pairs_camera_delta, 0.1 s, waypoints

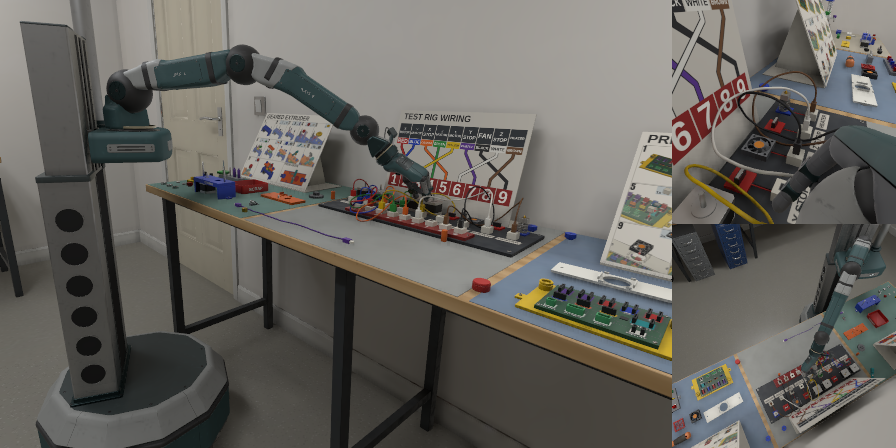R 232 -76 1120, 34 71 62, 68 27 -68, 8, tips 15 30 124, 15 63 125, 7 43 74. Base. Camera 297, 3 -96 -27

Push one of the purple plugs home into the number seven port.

position x=-13 y=-44 z=-27 rotation rx=+0.0 ry=+1.2 rz=+0.3 grip=+1 thumb thumb_x=+0 thumb_y=+0 thumb_z=+0 index index_x=+0 index_y=+0 index_z=+0 middle middle_x=+0 middle_y=+0 middle_z=+1
